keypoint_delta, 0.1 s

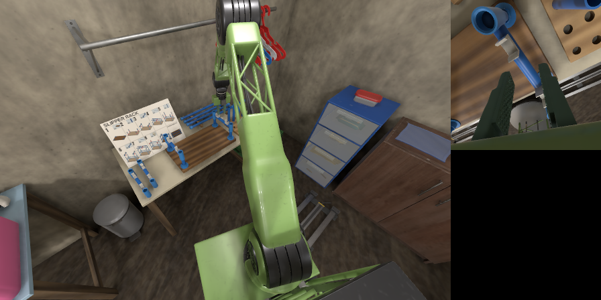R -27 710 959, 0 100 0, 92 0 38, 33. Base. Camera 890, 0 75 66, 100 0 0

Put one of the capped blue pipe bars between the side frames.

R492493524501500509497500490 B500500500
